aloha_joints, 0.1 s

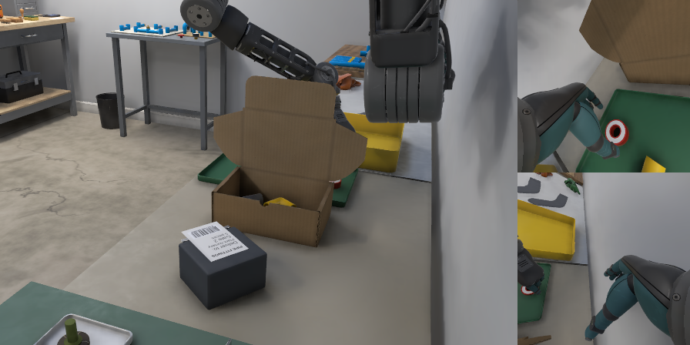R joints 3 8 -36 116 -7 -88 33, 422 -42 1106, -13 1 -99, 99 7 -13, 96, tips 15 -12 123, 21 106 124, 4 106 125, -13 107 122. L joints 18 29 -49 68 -102 54 94, 402 153 872, -1 1 -100, 5 100 1, 54, tips 15 0 124, 15 -94 126, 7 -43 74, -10 -40 66. Torso joints 649. Base. Camera -412 -654 1330, 53 75 -40, 82 -57 4
[0.313, 0.509, -0.862, 1.190, -1.772, 0.938, 1.639, 0.56, 0.015, 0.000, 0.124, 0.015, -0.094, 0.126, 0.007, -0.043, 0.074, -0.010, -0.040, 0.066, 0.059, 0.135, -0.624, 2.018, -0.117, -1.544, 0.572, 1.00, 0.015, -0.012, 0.123, 0.021, 0.106, 0.124, 0.004, 0.106, 0.125, -0.013, 0.107, 0.122, 0.649, 0.000, 0.000, 0.000]

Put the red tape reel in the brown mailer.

[0.313, 0.505, -0.861, 1.180, -1.769, 0.937, 1.630, 0.50, 0.015, -0.006, 0.124, 0.015, -0.090, 0.126, 0.007, -0.043, 0.074, -0.010, -0.040, 0.066, 0.059, 0.135, -0.624, 2.019, -0.117, -1.545, 0.572, 1.00, 0.015, -0.012, 0.123, 0.021, 0.106, 0.124, 0.004, 0.106, 0.125, -0.013, 0.107, 0.122, 0.649, 0.000, 0.000, 0.000]
